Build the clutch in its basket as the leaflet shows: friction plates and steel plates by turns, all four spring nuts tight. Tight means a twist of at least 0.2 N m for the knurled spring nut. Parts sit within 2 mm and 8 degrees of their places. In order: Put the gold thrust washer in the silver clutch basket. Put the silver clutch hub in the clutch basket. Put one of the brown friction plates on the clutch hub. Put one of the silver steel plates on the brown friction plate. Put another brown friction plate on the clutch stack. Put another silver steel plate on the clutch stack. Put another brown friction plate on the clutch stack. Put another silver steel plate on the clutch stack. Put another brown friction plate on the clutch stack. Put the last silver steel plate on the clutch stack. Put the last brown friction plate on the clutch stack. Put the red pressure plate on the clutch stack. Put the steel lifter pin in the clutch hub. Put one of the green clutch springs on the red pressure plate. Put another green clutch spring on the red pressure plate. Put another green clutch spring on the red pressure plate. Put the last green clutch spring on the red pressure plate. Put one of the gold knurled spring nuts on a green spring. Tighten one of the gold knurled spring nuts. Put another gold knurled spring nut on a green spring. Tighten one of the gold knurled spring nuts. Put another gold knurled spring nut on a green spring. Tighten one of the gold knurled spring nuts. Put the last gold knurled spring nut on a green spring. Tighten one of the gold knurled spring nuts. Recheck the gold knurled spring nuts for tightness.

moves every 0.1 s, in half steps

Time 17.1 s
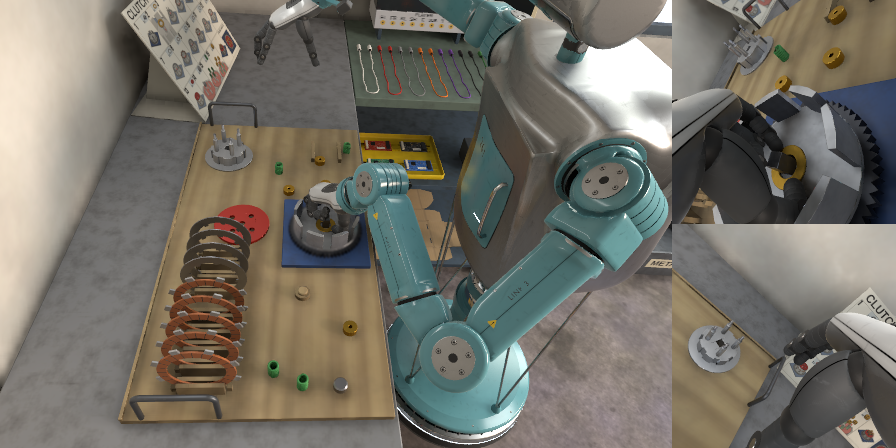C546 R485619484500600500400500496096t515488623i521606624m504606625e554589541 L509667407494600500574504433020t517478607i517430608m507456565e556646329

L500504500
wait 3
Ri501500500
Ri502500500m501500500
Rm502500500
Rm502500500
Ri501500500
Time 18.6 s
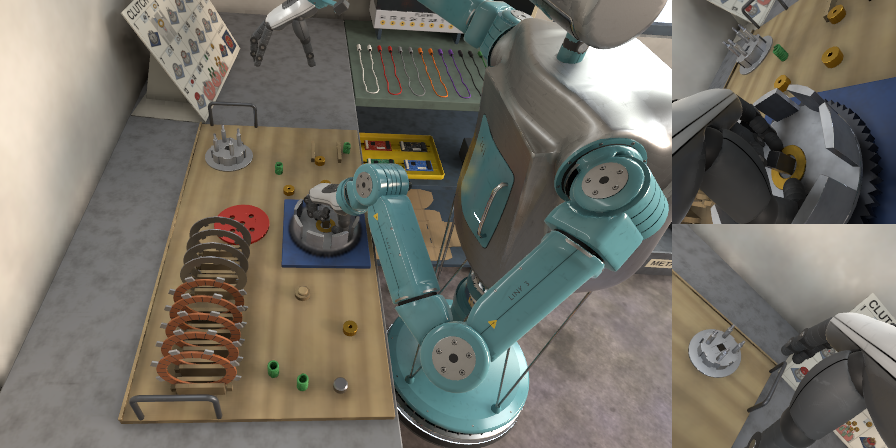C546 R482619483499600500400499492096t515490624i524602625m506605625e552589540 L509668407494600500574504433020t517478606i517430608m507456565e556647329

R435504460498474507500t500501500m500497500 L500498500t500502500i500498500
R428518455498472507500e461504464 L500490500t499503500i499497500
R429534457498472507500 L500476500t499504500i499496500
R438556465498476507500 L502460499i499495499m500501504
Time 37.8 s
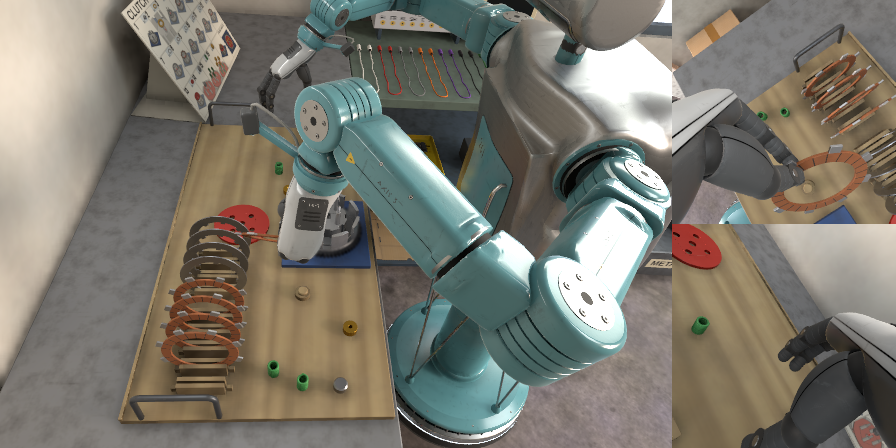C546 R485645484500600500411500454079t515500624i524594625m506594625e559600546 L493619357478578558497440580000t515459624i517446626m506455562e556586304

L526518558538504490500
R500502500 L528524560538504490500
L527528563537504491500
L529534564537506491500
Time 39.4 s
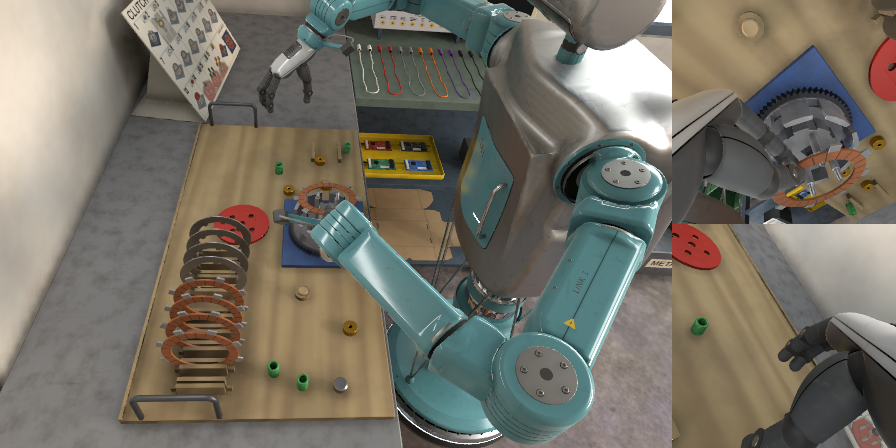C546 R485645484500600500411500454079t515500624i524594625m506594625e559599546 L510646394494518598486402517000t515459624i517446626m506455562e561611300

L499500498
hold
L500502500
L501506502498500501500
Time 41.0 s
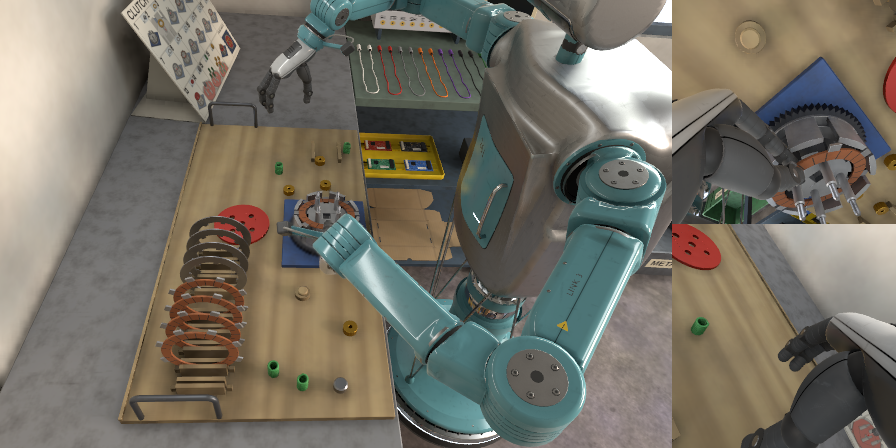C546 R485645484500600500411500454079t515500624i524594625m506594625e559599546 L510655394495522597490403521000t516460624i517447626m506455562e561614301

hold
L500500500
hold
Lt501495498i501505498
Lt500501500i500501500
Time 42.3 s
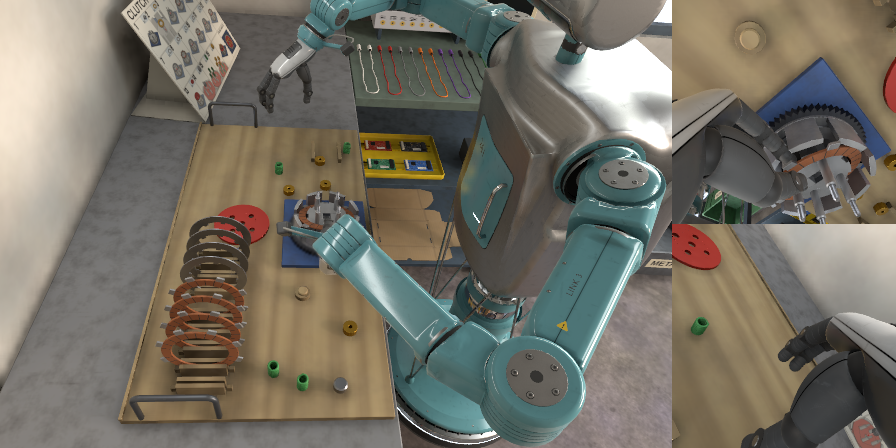C546 R485645484500600500411500454079t515500624i524594625m506594625e559599546 L510655394495522597490403521002t515466624i516441626m506456569e561614301

L501498482t500501500i500497499m500499504
L503492449m500500502
L504490441t500501500i499497499m500500502
L502494468i499499500m500500502
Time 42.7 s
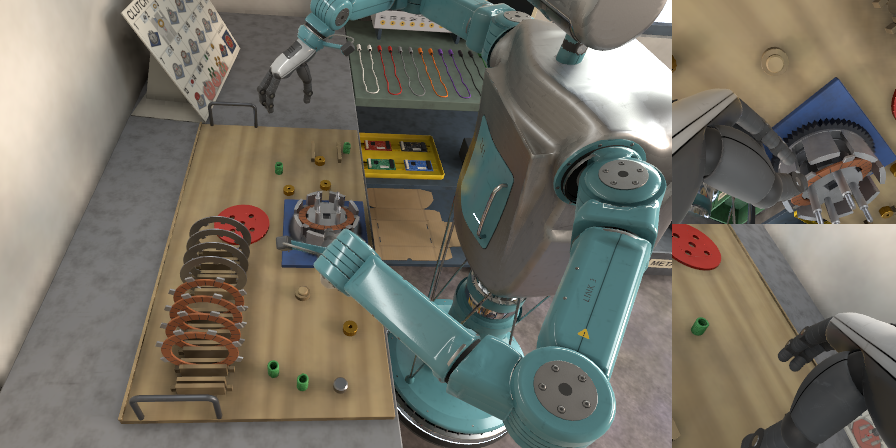C546 R485645484500600500411500454079t515500624i524594625m506594625e559599546 L511654386495522597490403521004t515466624i516439625m506456572e566612297

Li500501501m500500502
hold
L500500500
L500494497
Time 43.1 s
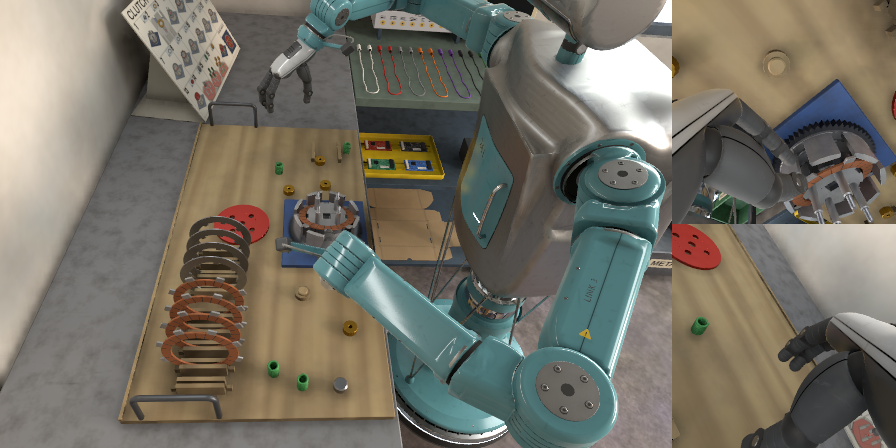C546 R485645484500600500411500454079t515500624i524594625m506594625e559599546 L511653385495522597490403521004t515467624i516439626m506456574e566612297

L499482496m500500501
L501468494
L502454490
L503452487
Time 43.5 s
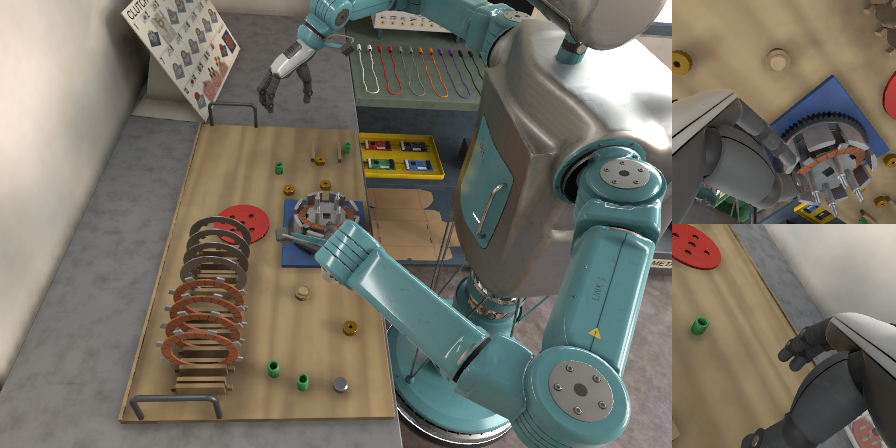C546 R485645484500600500411500454079t515500624i524594625m506594625e559599546 L511647383495522597490403521004t515467624i516439626m506456574e567610296

L500460490
L501476494
hold
L500498500
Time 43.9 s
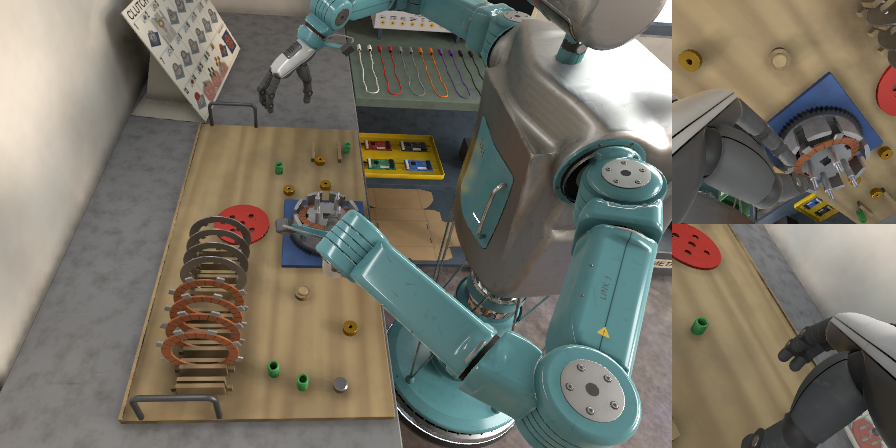C546 R485645484500600500411500454079t515500624i524594625m506594625e559599546 L511641382495522597490403521004t515467624i516440626m506456574e568608295

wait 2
Lt504499500i499495501m500500501
Lt527489497i499478501m499498517
Lt545470485i502446492m497473544
Lt544454469i507432478m495421543
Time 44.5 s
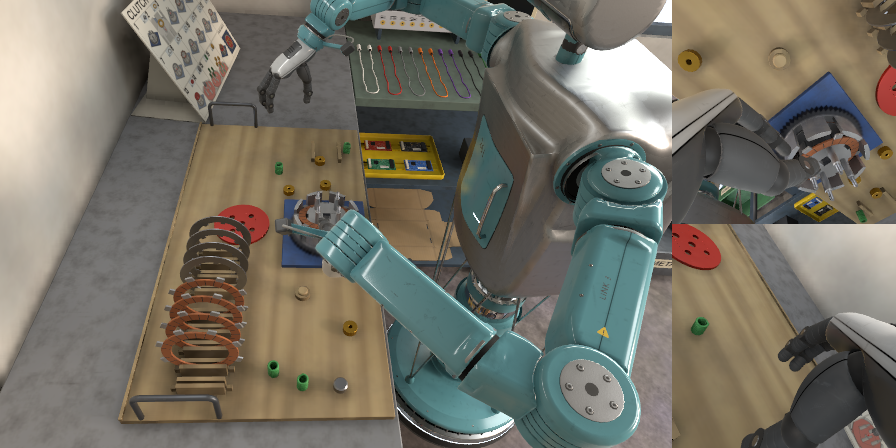C546 R485645484500600500411500454079t515500624i524594625m506594625e559599546 L511641382495522597490403521008t542456622i515415627m505453596e568608295

Lt521446458i508446475m496395507
Lt497456463i509473482m501420483
Lt487474478i506490491m503465479
Lt492491493i504498498m503494494
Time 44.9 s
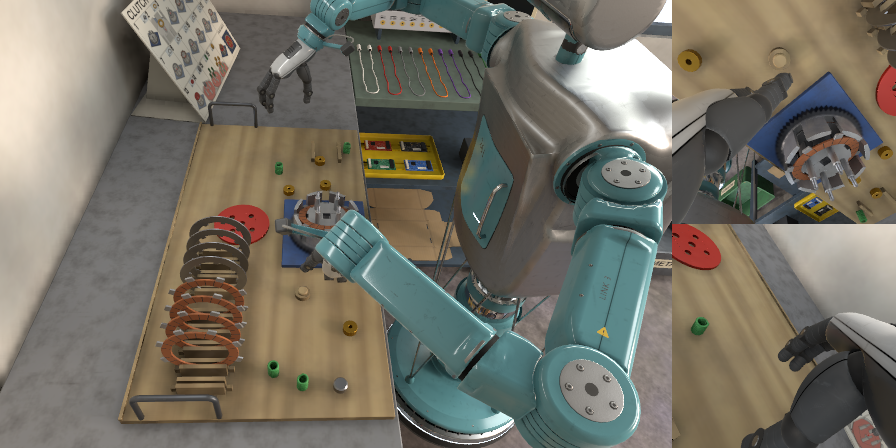C546 R485645484500600500411500454079t515500624i524594625m506594625e559599546 L511641382495522597490403521029t561400577i525361602m503349605e568608295

Lt498503505i502507506m501525516
Lt493511513i502518514m500580517
Lt485517516i502523516m501605477
Lt478519513m501578441
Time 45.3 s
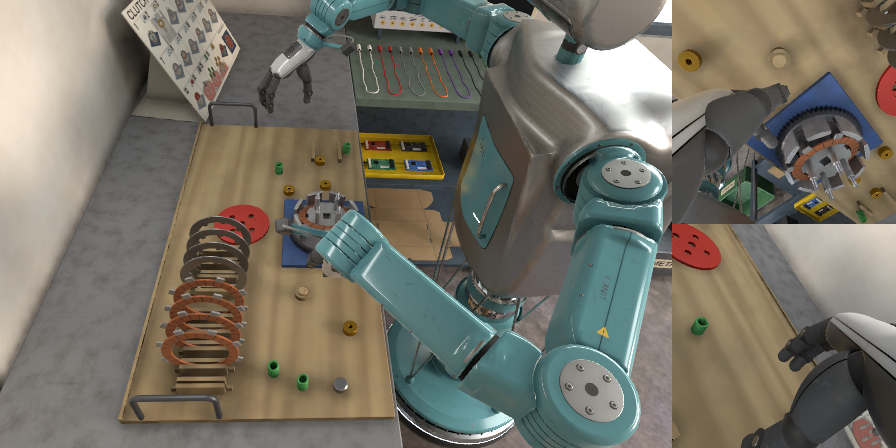C546 R485645484500600500411500454079t515500624i524594625m506594625e559599546 L511641382495522597490403521001t554405585i528373612m504405626e568608295

Lt482513506
Lt489506502i500507503m500503475
Lt496503501m500500493
Lt500502501i500504502m500500498
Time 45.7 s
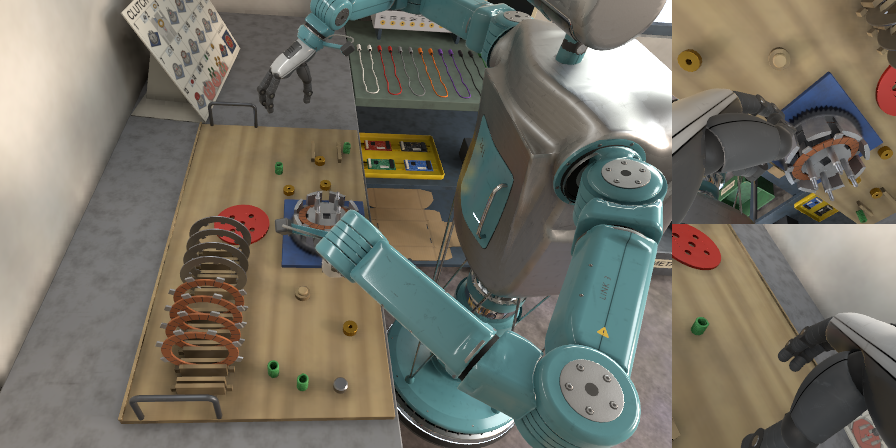C546 R485645484500600500411500454079t515500624i524594625m506594625e559599546 L511641382495522597490403521000t533420594i529388620m505460566e568608295

L500500500500502503500t500502500
L499500498499506506500
L499500498499512511500
L497500500499518518500
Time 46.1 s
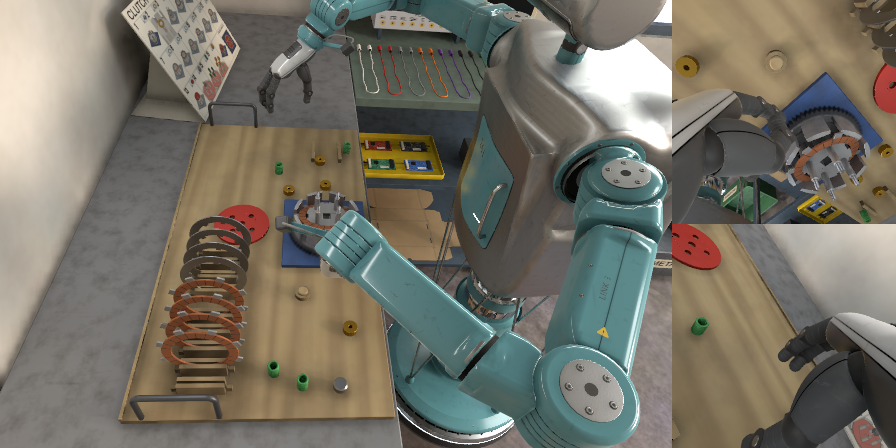C546 R485645484500600500411500454079t515500624i524594625m506594625e559599546 L511641382498522597495403522000t533422594i529390621m505460564e568608295

L496500501500522523500
L496500501500524526500
L494500499500526528500
L494500499500528528500
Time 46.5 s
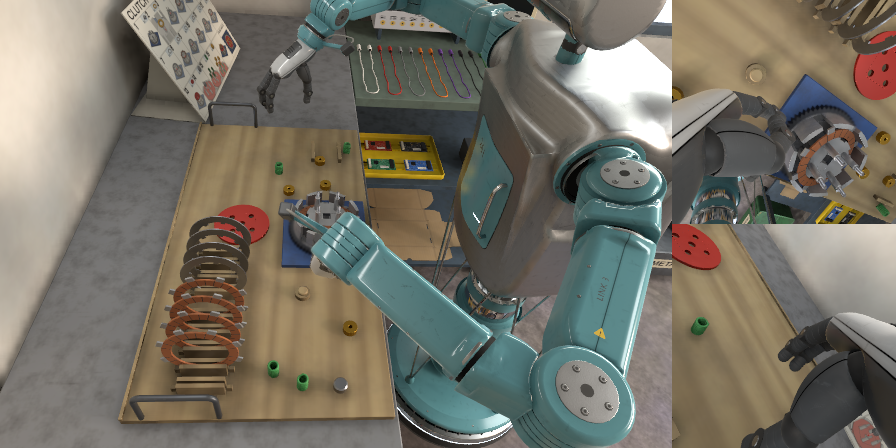C546 R485645484500600500411500454079t515500624i524594625m506594625e559599546 L510641382511523597517404521000t533422594i529390621m505460564e567609296

L496500501499526527500
L496498501500526526500
L494498499500526526500
L496498498499526527500
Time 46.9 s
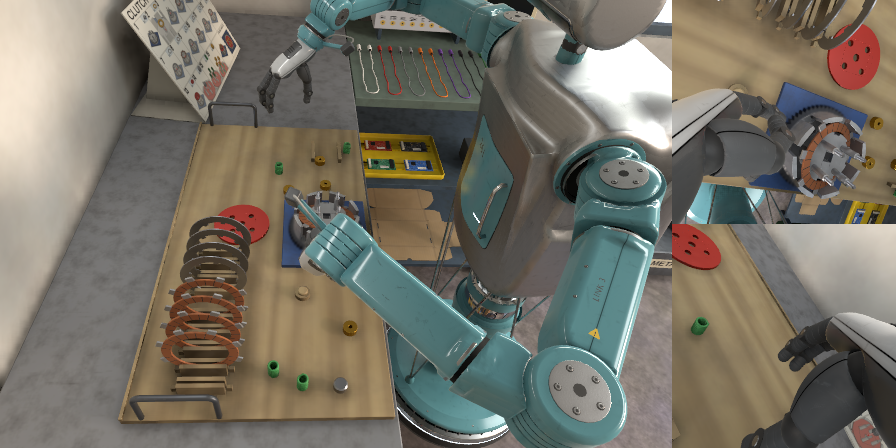C546 R485645484500600500411500454079t515500624i524594625m506594625e559599546 L510641382526527593540410516000t533422594i529390621m505460564e566610297

L497498500500526528500
L496500501501526527500
L496500501500526526500
L497498503499526527500
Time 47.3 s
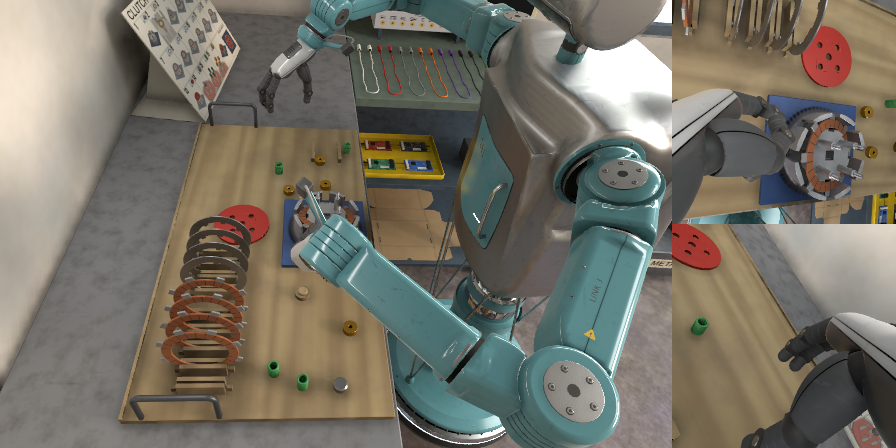C546 R485645484500600500411500454079t515500624i524594625m506594625e559599546 L509641381537534586559420506000t533422594i529390621m505460564e565612297

L497498503500526528500
L496498501501526527500
L496498501500526526500e495496504
L498498501499526527500
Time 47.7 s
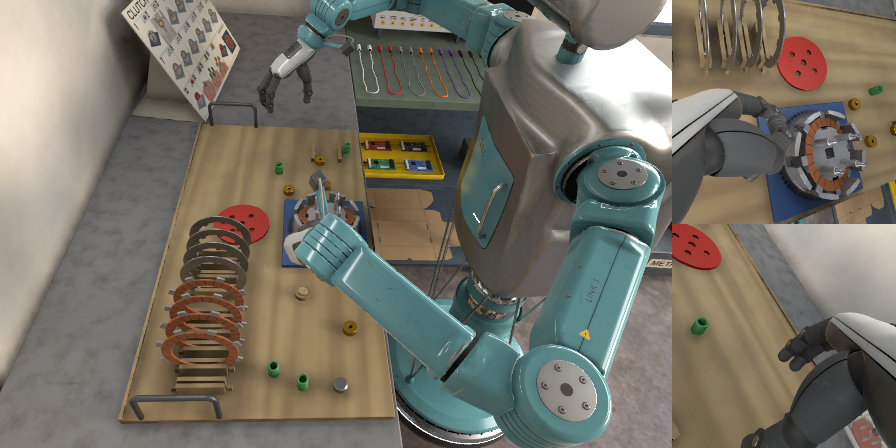C546 R485645484500600500411500454079t515500624i524594625m506594625e559599546 L509641381546542578574433493000t533422594i529390621m505460564e564612298

L498496501499526527500
L496498501500526526500
L496498501501526527500
L498498501500526528500
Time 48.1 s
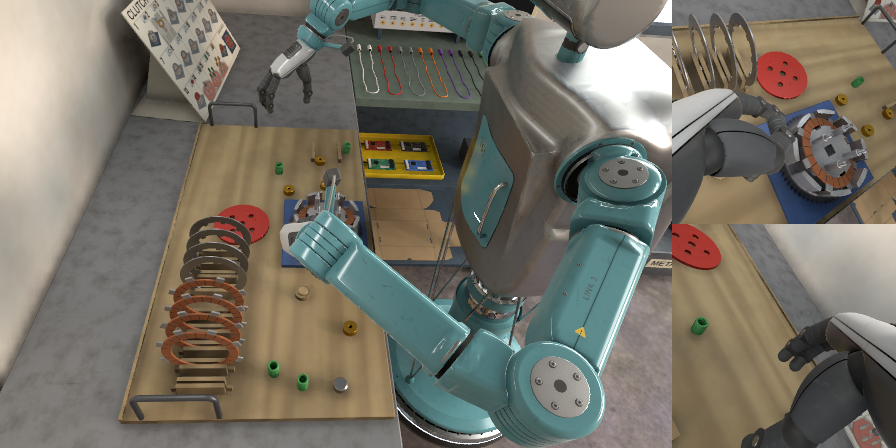C546 R485645484500600500411500454079t515500624i524594625m506594625e559599546 L508641381550551570582447479000t533422594i529390621m505460564e563613299

L498498501499520521500
L498498501500510510500
hold
hold
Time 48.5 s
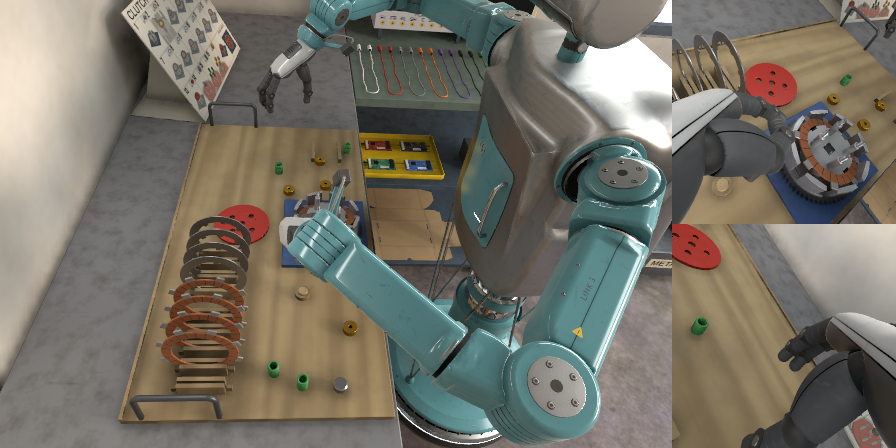C546 R485645484500600500411500454079t515500624i524594625m506594625e559599546 L508641381551558563585458469000t533422594i529390621m505460564e563613300

L500500500499510511500
L498500501499522521500
L498500501500526526500
L498500501499526527500
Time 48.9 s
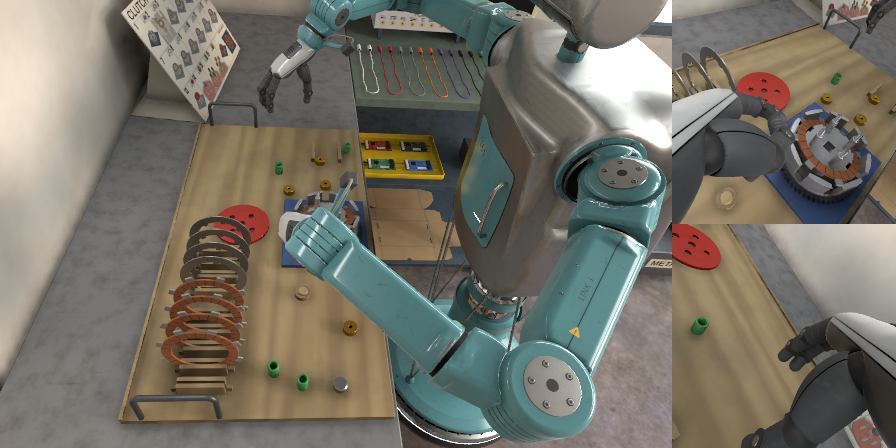C546 R485645485500600500411500454079t515500624i524594625m506594625e559599546 L508641381551565557585469459000t533422594i529390621m505460564e562614300

L500502503499526527500
L500504503500528528500
L500504500501528527500
L500502500500526526500
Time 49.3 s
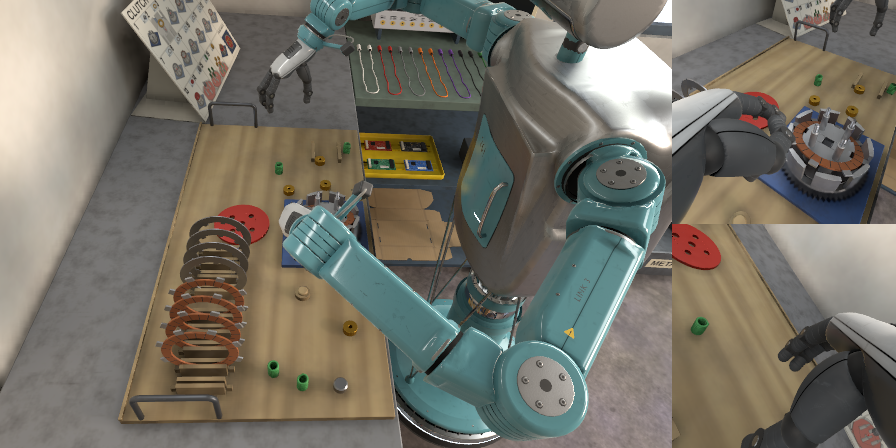C546 R485645485500600500411500454079t515500624i524594625m506594625e559599546 L508642381548574548581484444000t533422594i529390621m505460564e561616301

L501504502499526527500
L500504503499526527500
L498504501500526526500
L500504500500526526500
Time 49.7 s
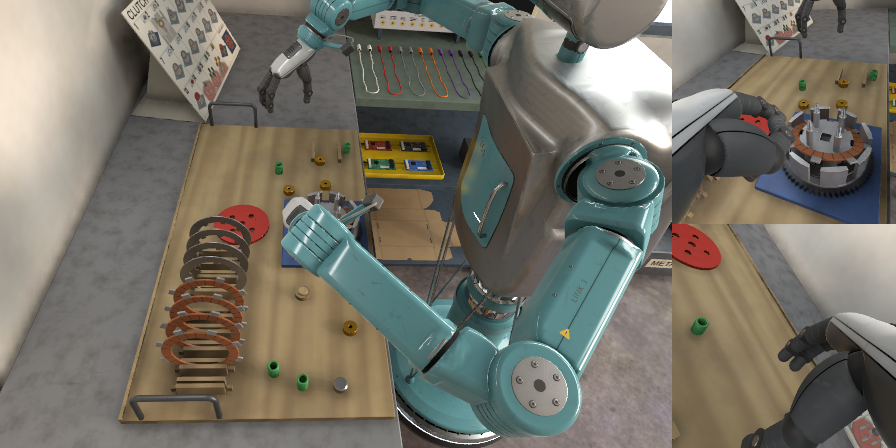C546 R485645484500600500411500454079t515500624i524594625m506594625e559599546 L507643381539584537568500427000t533422594i529390621m505460564e560617302

L501504502500526528500
L501504502500526528500e498500501
L500504500500526526500
L502504499500526526500
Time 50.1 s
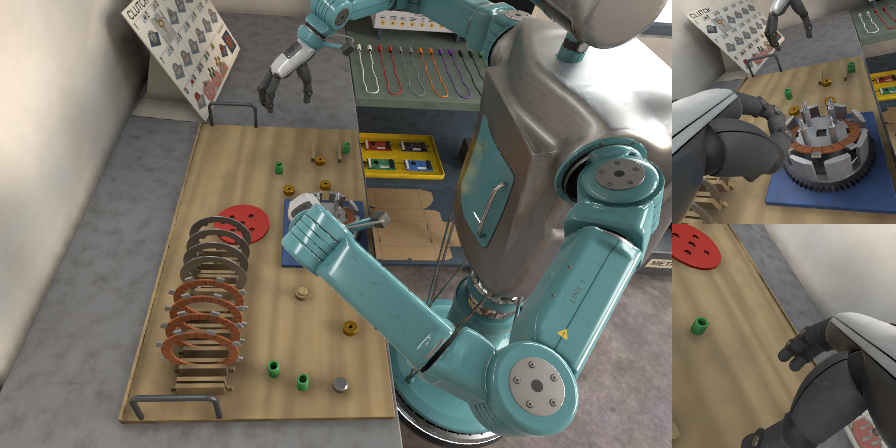C546 R485645484500600500411500454079t515500624i524594625m506594625e559599546 L507644381528591531552513415000t533422594i529390621m505460564e560618303

L503504500499526527500
L501504502499528527500
L500504500499528527500
L500504500500526526500
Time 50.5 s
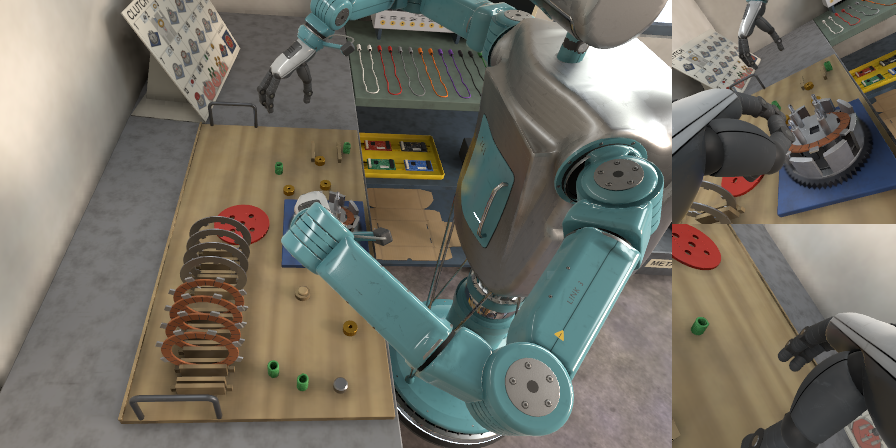C546 R485645484500600500411500454079t515500624i524594625m506594625e559599546 L507645381517595526533520407000t533422594i529390621m505460564e560619304

L503506500500526526500
L503510500500524526500
L502524499499520521500
L500536500500516516500
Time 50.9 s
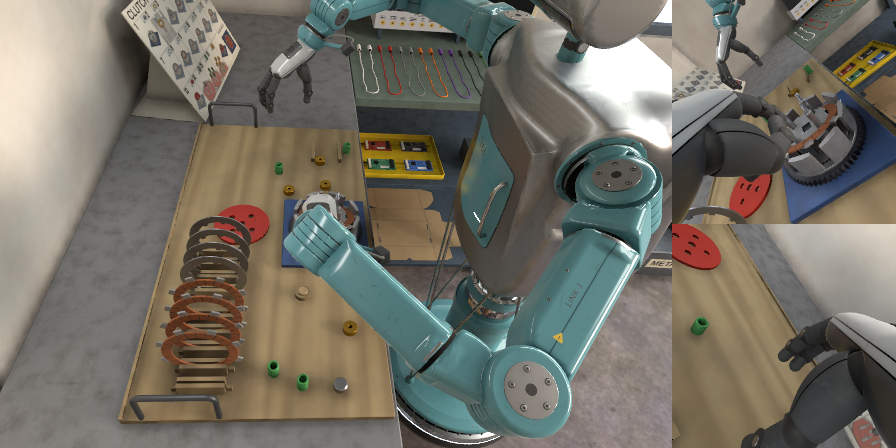C546 R485645484500600500411500454079t515500624i524594625m506594625e559599546 L507648381502597524509524403000t533422594i529390621m505460564e561621304

L500538500
L500532500500504503500
L500520500
hold
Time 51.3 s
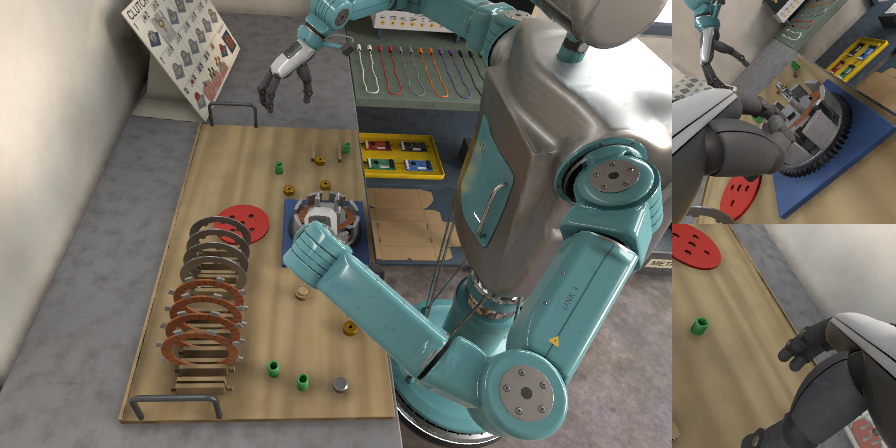C546 R485645484500600500411500454079t515500624i524594625m506594625e559599546 L507655381499597524503524403000t533422594i529390621m505460564e561624304

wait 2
L500500500
L499504498
L499508498
L500510500
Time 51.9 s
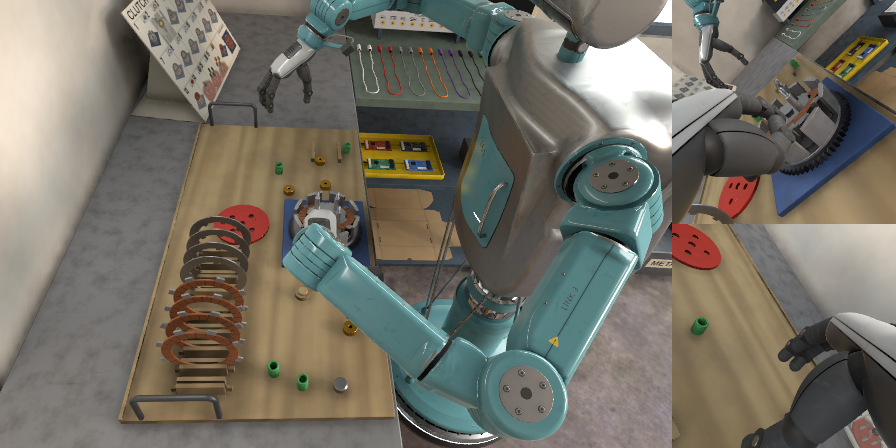C546 R485645484500600500411500454079t515500624i524594625m506594625e559599546 L507656380499597524504524403000t533422594i529390621m505460564e562625305

L500510500
L500510500
L500508500
L500508500
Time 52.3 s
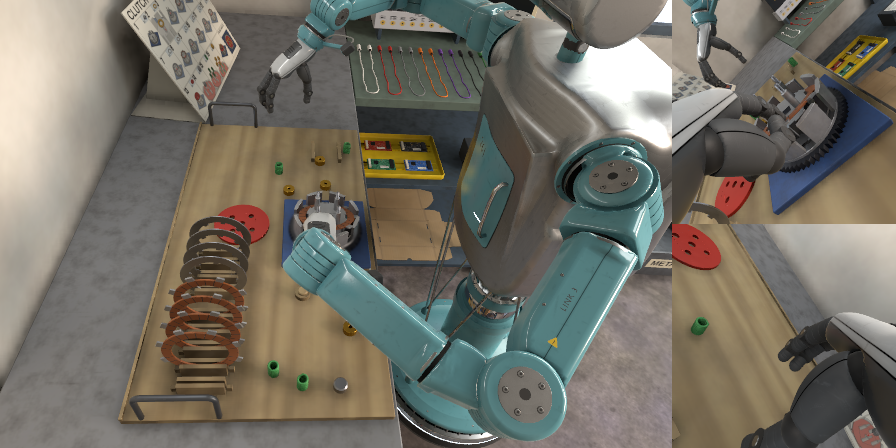C546 R485645484500600500411500454079t515500624i524594625m506594625e559599546 L507658381499597524504524403000t533422594i529390621m505460564e562625305

L500510500
L500500500
hold
Li500503501
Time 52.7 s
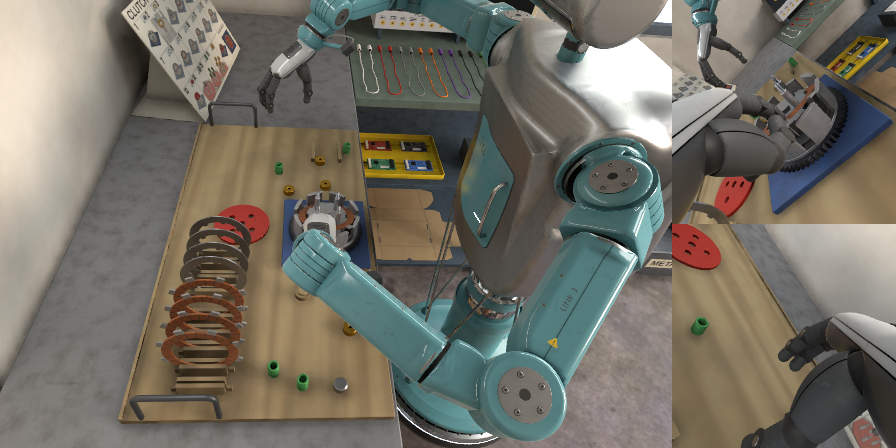C546 R485645484500600500411500454079t515500624i524594625m506594625e559599546 L507658381499597524504524403000t533422594i529389621m505460564e562626305

hold
Li500503501
hold
Li500501500
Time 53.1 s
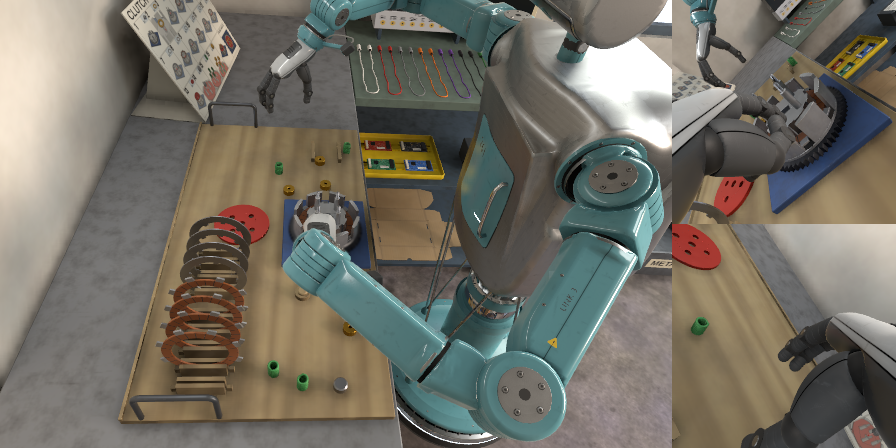C546 R485645484500600500411500454079t515500624i524594625m506594625e559599546 L507658380499597524504524403000t533422594i529391622m505460564e562626305

Li500499500
hold
L500502500
L503504500
L503504500
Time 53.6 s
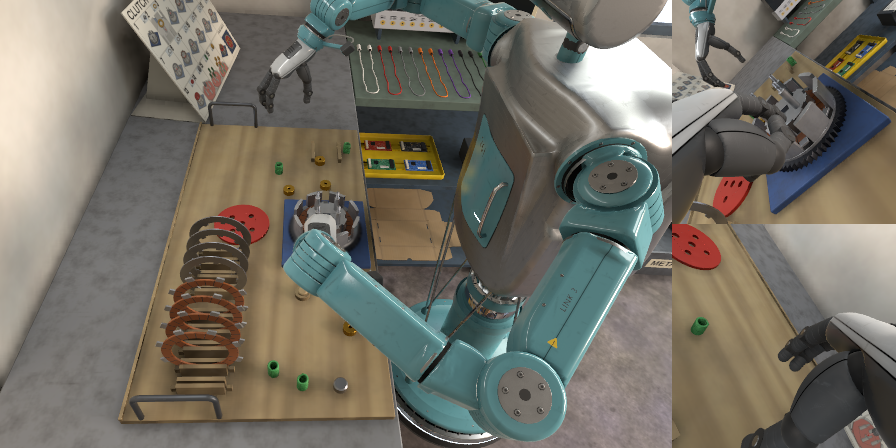C546 R485645484500600500411500454079t515500624i524594625m506594625e559599546 L507659381499597524504524403000t533422594i529390622m505460564e562626305

hold
L500502500
L500504500
L500504500
hold
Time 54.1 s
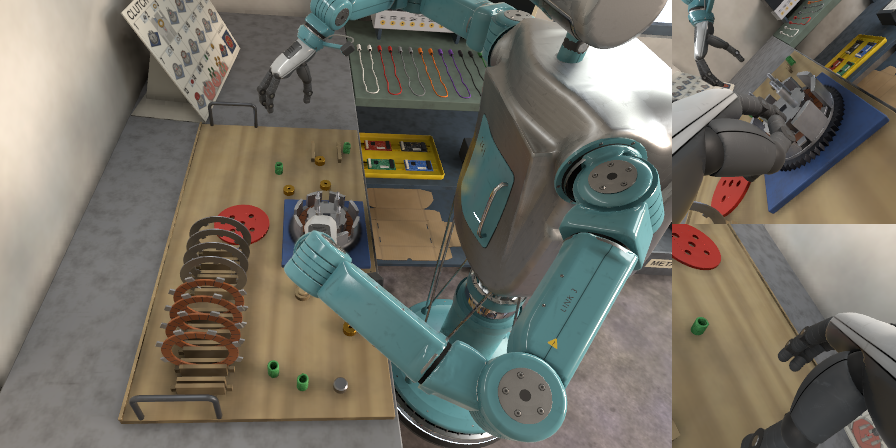C546 R485645484500600500411500454079t515500624i524594625m506594625e559599546 L507659381499597524504524403000t533422594i529390622m505460564e562626305

hold
hold
L500494500
L502486499
L502474499
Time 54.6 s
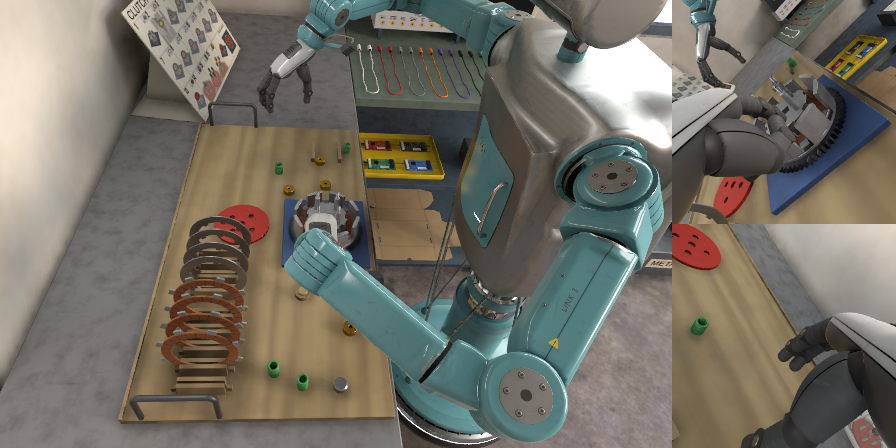C546 R485645484500600500411500454079t515500624i524594625m506594625e559599546 L507657380499597524504524403000t533422594i529390622m505460564e562626304

L500468500
L500474500
L500482500
L500490500
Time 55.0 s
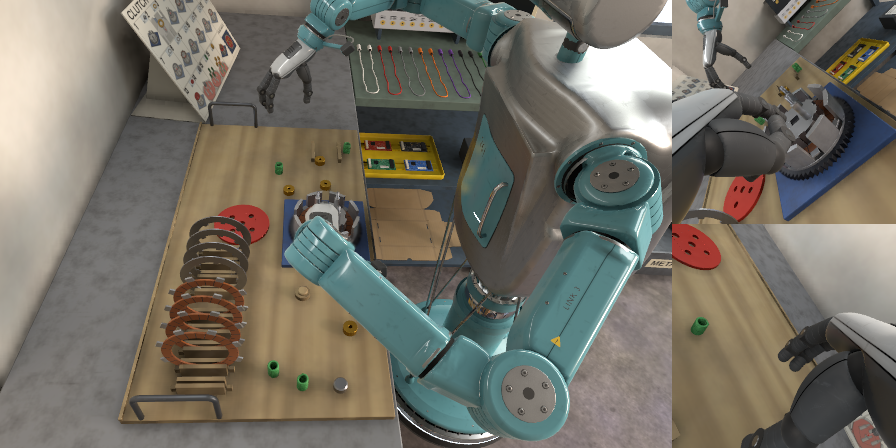C546 R485645484500600500411500454079t515500624i524594625m506594625e559599546 L507653380499597524504524403000t533422594i529390622m505460564e561624304

hold
hold
hold
L500486500
L500470500
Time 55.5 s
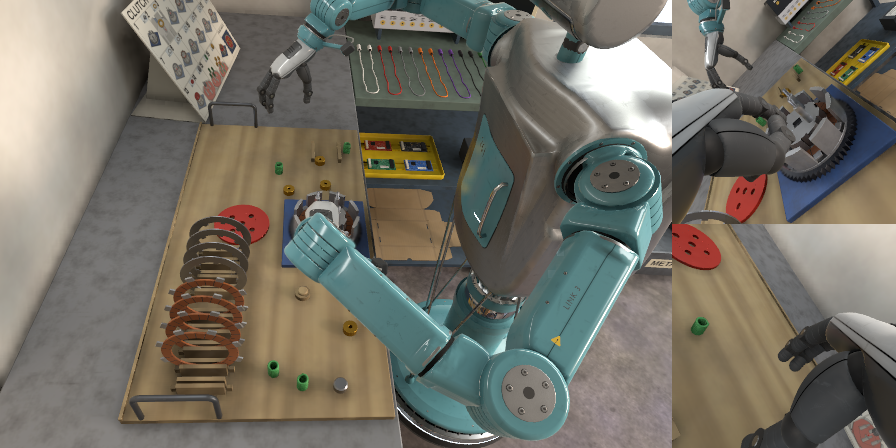C546 R485645484500600500411500454079t515500624i524594625m506594625e559599546 L507650380499597524504524403000t533422594i529390622m505460564e561623304

L501464502
L501466502
L500480500
hold
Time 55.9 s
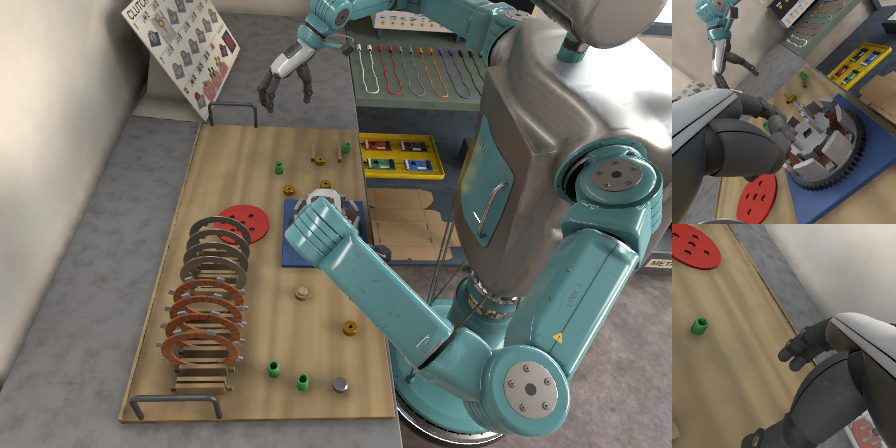C546 R485645484500600500411500454079t515500624i524594625m506594625e559599546 L507644381499597524504524403000t533422594i529390622m505460564e560621304

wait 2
Lt500507508i498500500
Lt497527524i493501501m500499503
Lt490564532i491503502m501499505
Lt487574522i491504502m501497508
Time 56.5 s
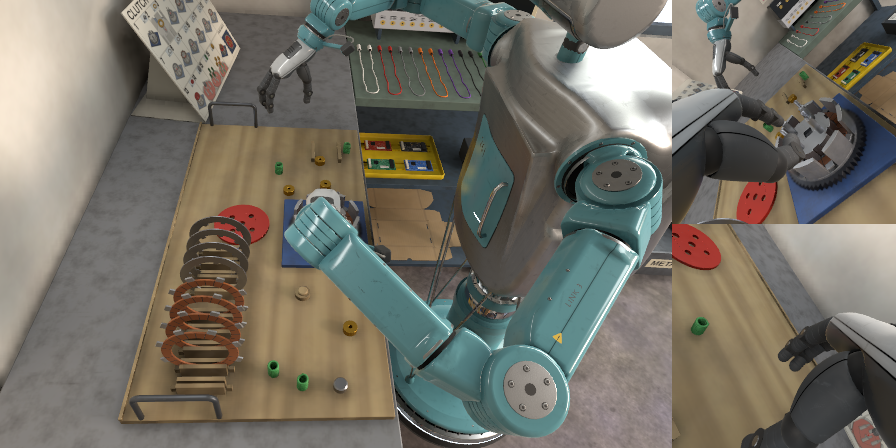C546 R485645484500600500411500454079t515500624i524594625m506594625e559599546 L507644381499597524504524403008t530448618i523391623m506459567e560621304

Lt487558507i493504501m501498506
Lt490536496m500498505
hold
hold
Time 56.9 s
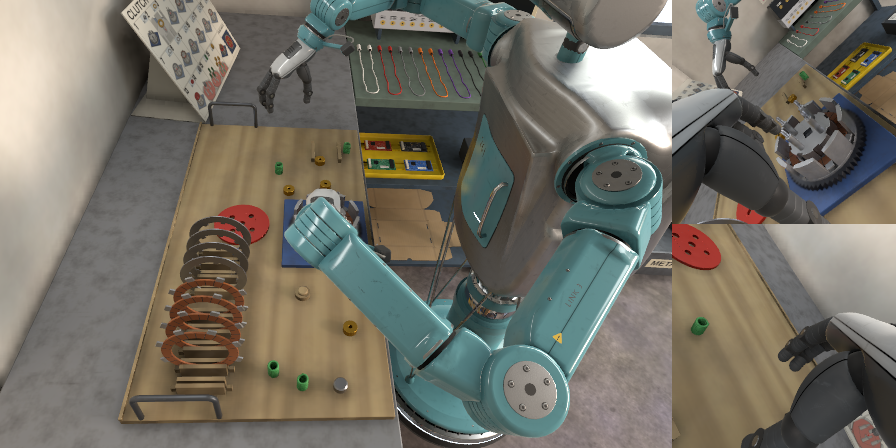C546 R485645484500600500411500454079t515500624i524594625m506594625e559599546 L507645381499597524504524403068t516509624i516395624m506457574e560621304

hold
hold
hold
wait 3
L497498500500494500500t500492502i499509502
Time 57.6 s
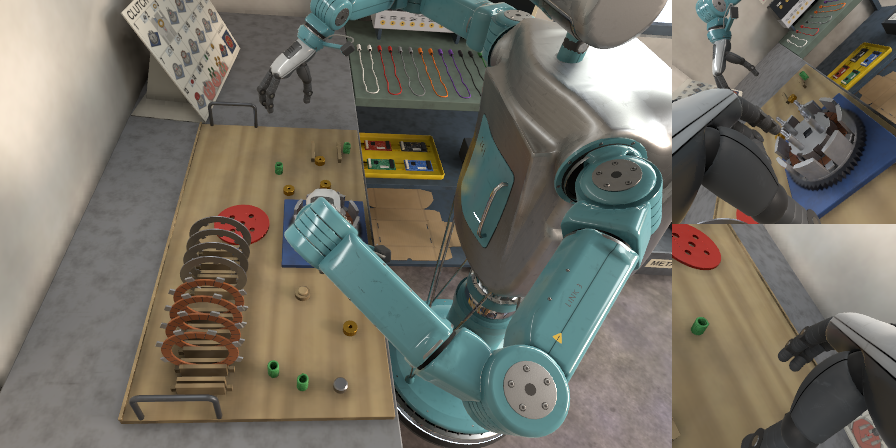C546 R485645484500600500411500454079t515500624i524594625m506594625e559599546 L507644381499597524504524403071t515512623i516395624m506457574e560621304

L493496498502488499500t500487502i499515502
L492494496503478497500t500485501i500516501
L489490496503470497500t500489500i500512500
L485488494505466496500t500491500i500511500
